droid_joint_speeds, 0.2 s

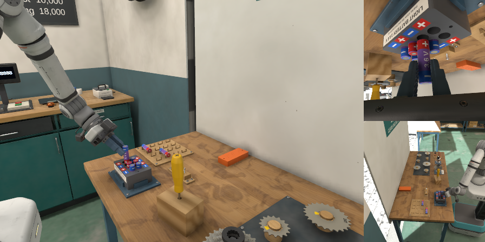R joints -60 31 118 -60 55 -38, 421 306 113, 59 -41 -70, 57 82 0, 17. Torso joints 494. Camera 319 -433 446, 39 87 -31, 91 -42 -3

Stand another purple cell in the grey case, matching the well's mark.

[0.00, 0.07, 0.01, -0.05, -0.04, 0.08, 1.00, 0.000]
